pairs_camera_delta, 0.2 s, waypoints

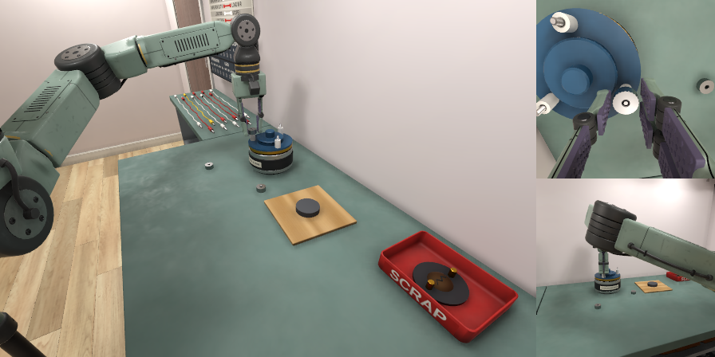R -47 -151 753, 4 84 54, -97 17 -19, 30. Base. Camera 403, -4 -84 -54

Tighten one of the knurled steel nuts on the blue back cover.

position x=+0 y=+0 z=+0 rotation rx=-1.3 ry=-22.5 rz=-14.5 | base forward=+0 left=+0 turn_left=+0.0
